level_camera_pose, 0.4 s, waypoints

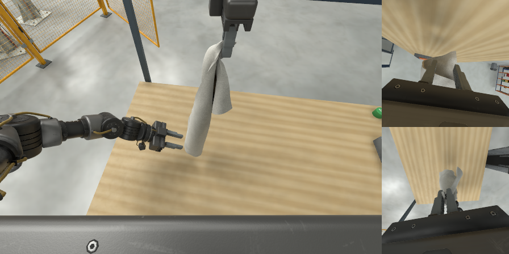R 78 257 362, 0 100 0, 0 0 -100, 7. L -47 693 361, 87 50 1, -1 0 100, 40. Base. Head 0 58. Camera 820, 0 85 53, 100 0 0
R519564340500600500500500400007 L488673340587550501499500600040 B500500500 E500500

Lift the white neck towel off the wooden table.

R519564341500600500500500400008 L487673340587549501499500600052
